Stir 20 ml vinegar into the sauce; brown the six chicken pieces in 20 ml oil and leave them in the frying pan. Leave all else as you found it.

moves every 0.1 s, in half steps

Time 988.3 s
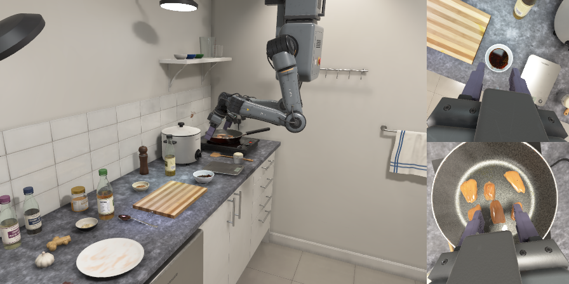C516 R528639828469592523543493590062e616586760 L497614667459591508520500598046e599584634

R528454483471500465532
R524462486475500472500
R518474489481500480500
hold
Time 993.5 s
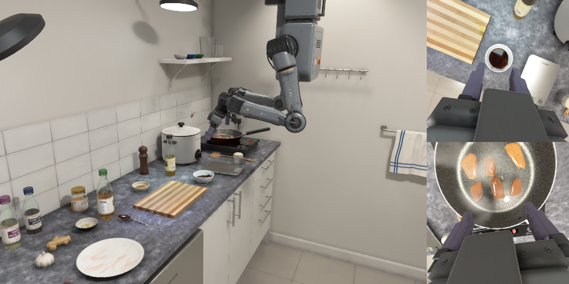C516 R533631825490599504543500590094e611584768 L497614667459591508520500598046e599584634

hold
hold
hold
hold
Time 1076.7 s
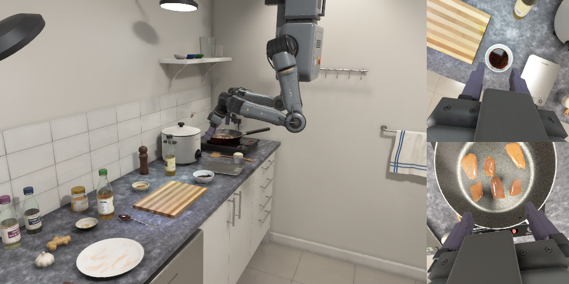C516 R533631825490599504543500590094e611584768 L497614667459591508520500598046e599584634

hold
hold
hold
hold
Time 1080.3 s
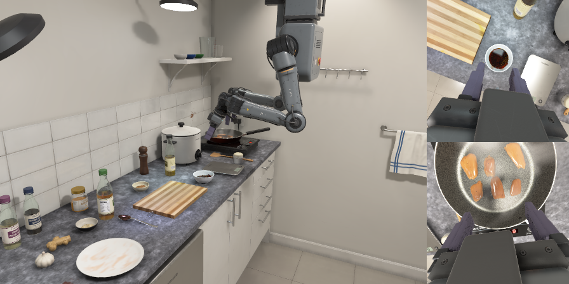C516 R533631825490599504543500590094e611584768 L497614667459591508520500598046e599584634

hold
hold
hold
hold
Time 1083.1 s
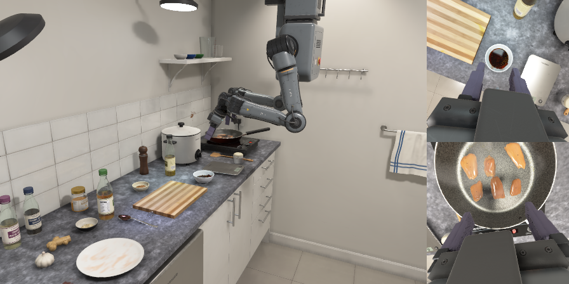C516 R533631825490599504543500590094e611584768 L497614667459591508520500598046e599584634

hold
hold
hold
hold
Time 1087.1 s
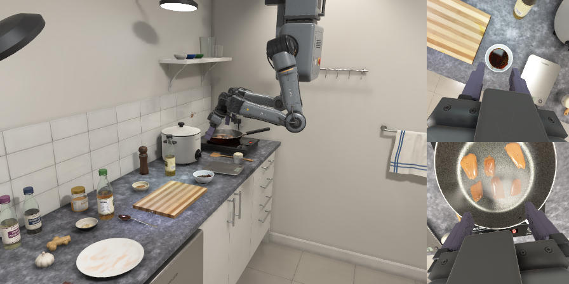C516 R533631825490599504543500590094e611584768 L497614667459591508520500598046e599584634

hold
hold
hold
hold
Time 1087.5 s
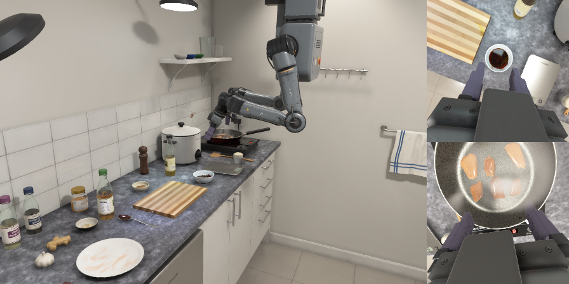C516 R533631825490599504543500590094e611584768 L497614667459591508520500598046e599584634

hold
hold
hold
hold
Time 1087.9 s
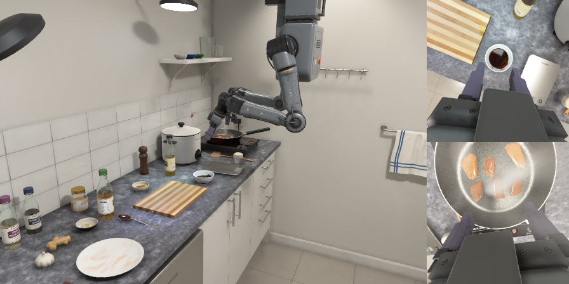C516 R533631825490599504543500590094e611584768 L497614667459591508520500598046e599584634

hold
hold
hold
hold
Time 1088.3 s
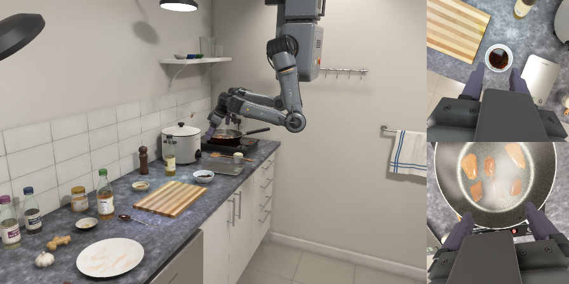C516 R533631825490599504543500590094e611584768 L497614667459591508520500598046e599584634

hold
hold
hold
hold
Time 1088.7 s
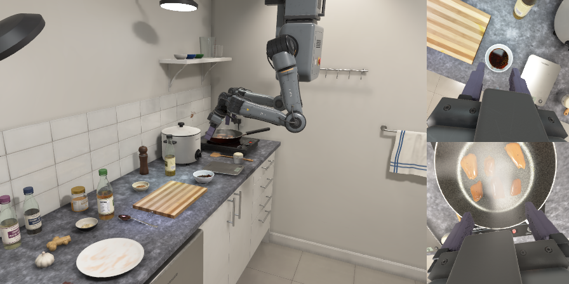C516 R533631825490599504543500590094e611584768 L497614667459591508520500598046e599584634

hold
hold
hold
hold
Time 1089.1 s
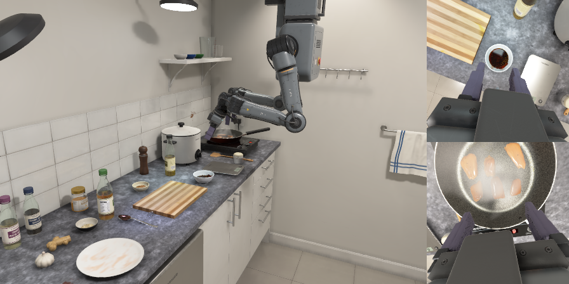C516 R533631825490599504543500590094e611584768 L497614667459591508520500598046e599584634

hold
hold
hold
hold
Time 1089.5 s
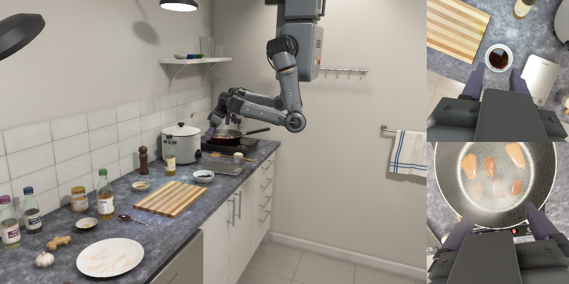C516 R533631825490599504543500590094e611584768 L497614667459591508520500598046e599584634

hold
hold
hold
hold
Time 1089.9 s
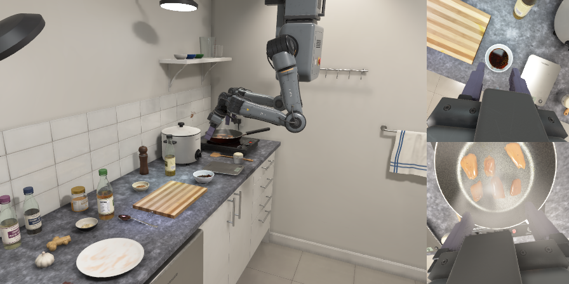C516 R533631825490599504543500590094e611584768 L497614667459591508520500598046e599584634

hold
hold
hold
hold
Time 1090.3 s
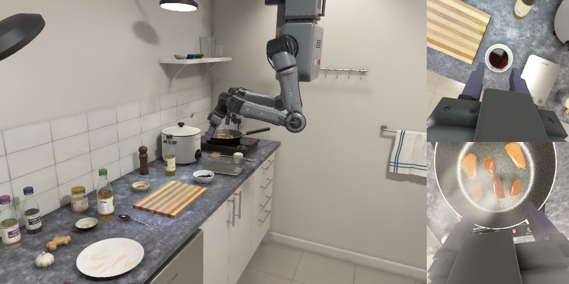C516 R533631825490599504543500590094e611584768 L497614667459591508520500598046e599584634

hold
hold
hold
hold
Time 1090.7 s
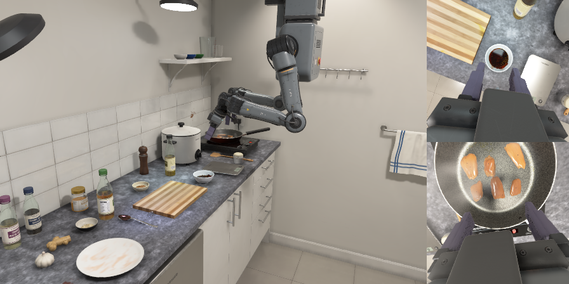C516 R533631825490599504543500590094e611584768 L497614667459591508520500598046e599584634

hold
hold
hold
hold
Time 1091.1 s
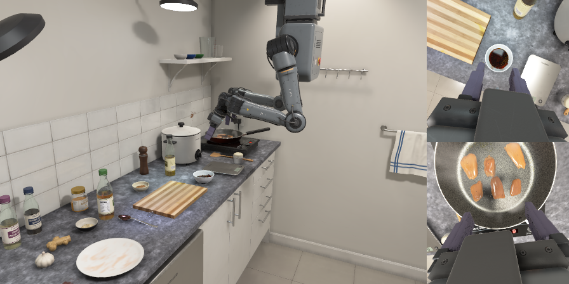C516 R533631825490599504543500590094e611584768 L497614667459591508520500598046e599584634

hold
hold
hold
hold
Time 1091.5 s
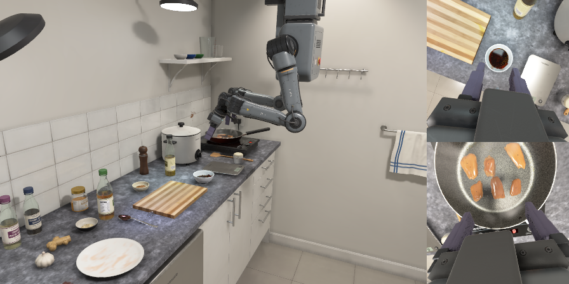C516 R533631825490599504543500590094e611584768 L497614667459591508520500598046e599584634

hold
hold
hold
hold
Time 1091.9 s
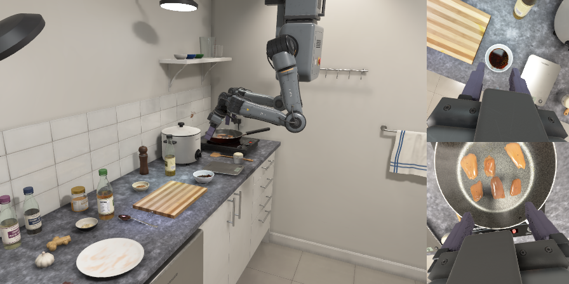C516 R533631825490599504543500590094e611584768 L497614667459591508520500598046e599584634

hold
hold
hold
hold
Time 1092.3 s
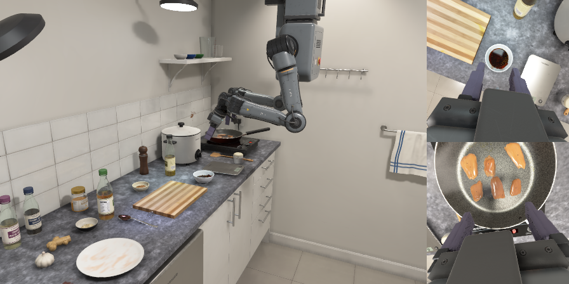C516 R533631825490599504543500590094e611584768 L497614667459591508520500598046e599584634

hold
hold
hold
hold
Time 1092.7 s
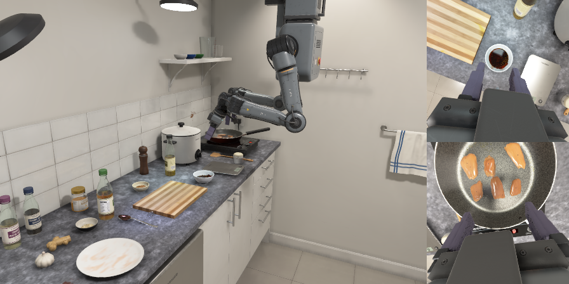C516 R533631825490599504543500590094e611584768 L497614667459591508520500598046e599584634

hold
hold
hold
hold
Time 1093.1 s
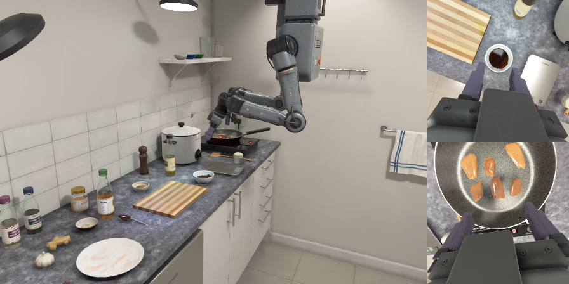C516 R533631825490599504543500590094e611584768 L497614667459591508520500598046e599584634

hold
hold
hold
hold
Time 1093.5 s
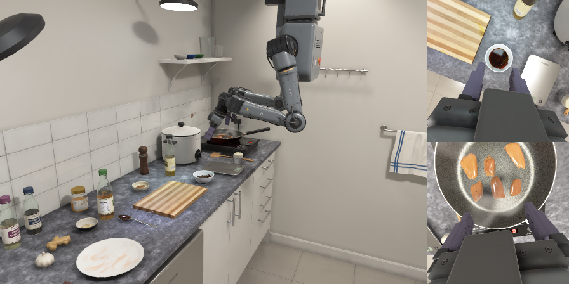C516 R533631825490599504543500590094e611584768 L497614667459591508520500598046e599584634

hold
hold
hold
hold
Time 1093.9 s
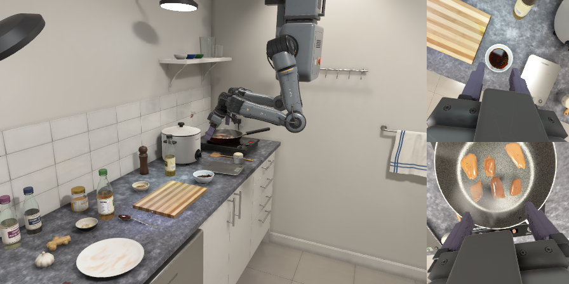C516 R533631825490599504543500590094e611584768 L497614667459591508520500598046e599584634

hold
hold
hold
hold
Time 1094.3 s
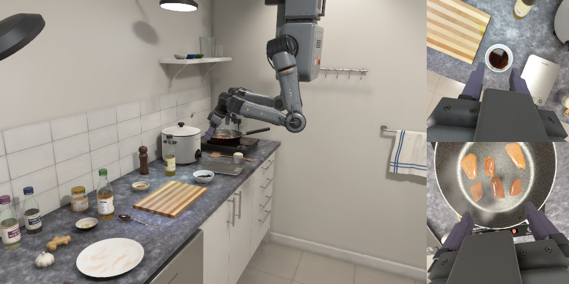C516 R533631825490599504543500590094e611584768 L497614667459591508520500598046e599584634

hold
hold
hold
hold
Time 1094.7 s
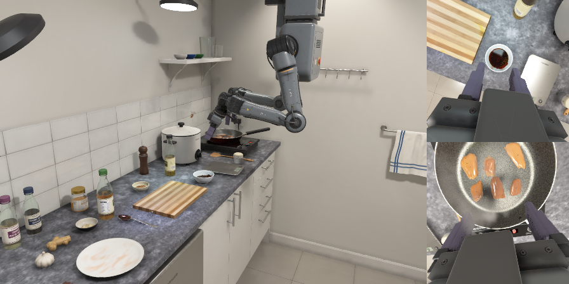C516 R533631825490599504543500590094e611584768 L497614667459591508520500598046e599584634

hold
hold
hold
hold
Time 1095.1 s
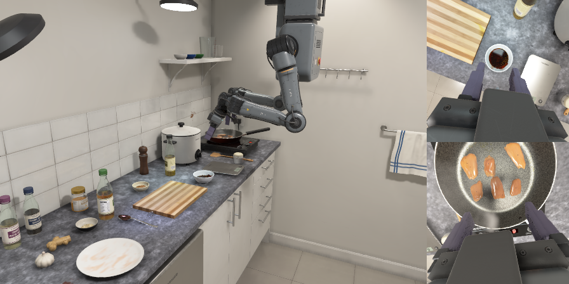C516 R533631825490599504543500590094e611584768 L497614667459591508520500598046e599584634

hold
hold
hold
hold
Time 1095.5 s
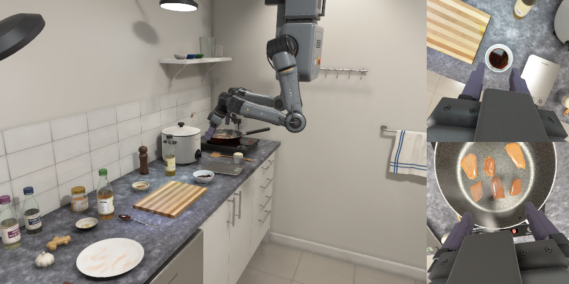C516 R533631825490599504543500590094e611584768 L497614667459591508520500598046e599584634

hold
hold
hold
hold
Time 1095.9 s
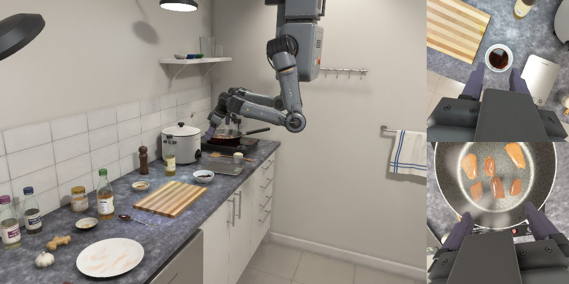C516 R533631825490599504543500590094e611584768 L497614667459591508520500598046e599584634

hold
hold
hold
hold
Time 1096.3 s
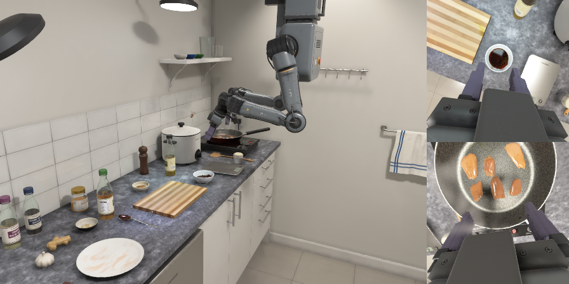C516 R533631825490599504543500590094e611584768 L497614667459591508520500598046e599584634

hold
hold
hold
hold
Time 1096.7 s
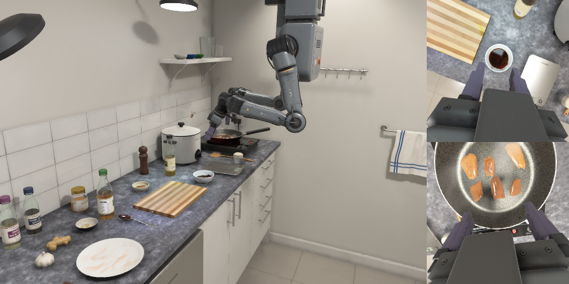C516 R533631825490599504543500590094e611584768 L497614667459591508520500598046e599584634

hold
hold
hold
hold
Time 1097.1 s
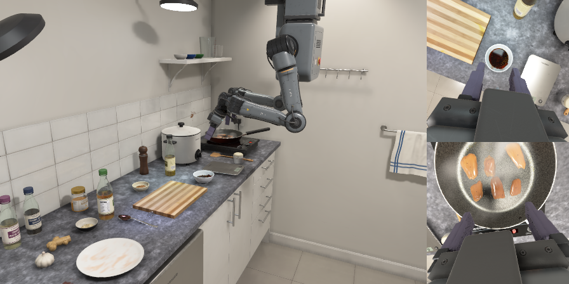C516 R533631825490599504543500590094e611584768 L497614667459591508520500598046e599584634

hold
hold
hold
hold
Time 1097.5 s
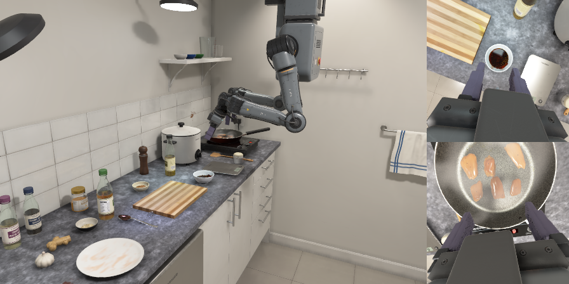C516 R533631825490599504543500590094e611584768 L497614667459591508520500598046e599584634

hold
hold
hold
hold
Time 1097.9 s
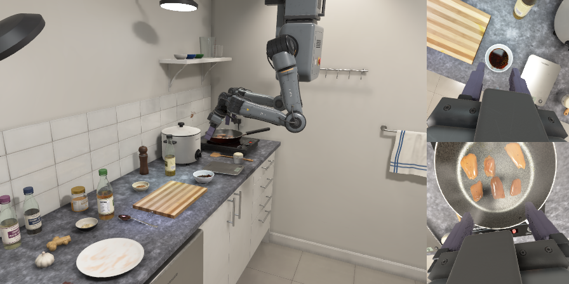C516 R533631825490599504543500590094e611584768 L497614667459591508520500598046e599584634

hold
hold
hold
hold
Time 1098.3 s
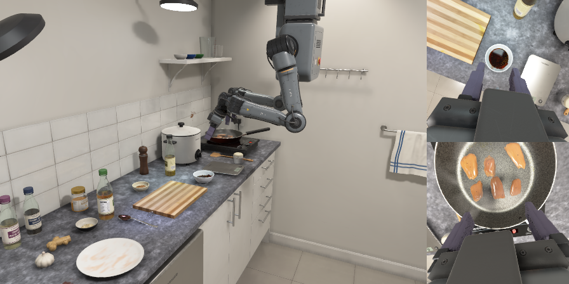C516 R533631825490599504543500590094e611584768 L497614667459591508520500598046e599584634

hold
hold
hold
hold
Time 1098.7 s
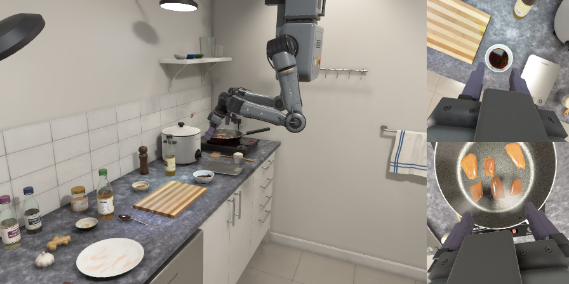C516 R533631825490599504543500590094e611584768 L497614667459591508520500598046e599584634

hold
hold
hold
hold
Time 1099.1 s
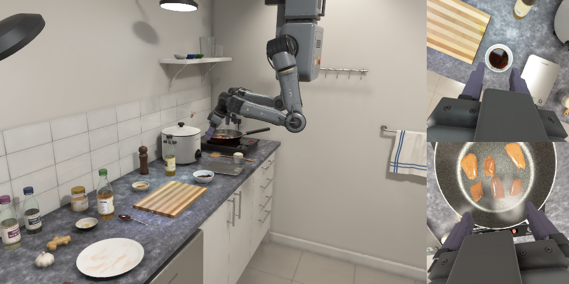C516 R533631825490599504543500590094e611584768 L497614667459591508520500598046e599584634

hold
hold
hold
hold
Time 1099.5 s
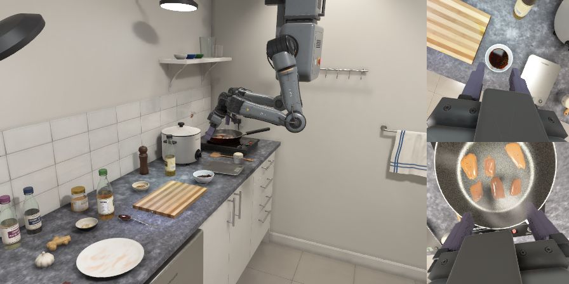C516 R533631825490599504543500590094e611584768 L497614667459591508520500598046e599584634

hold
hold
hold
hold
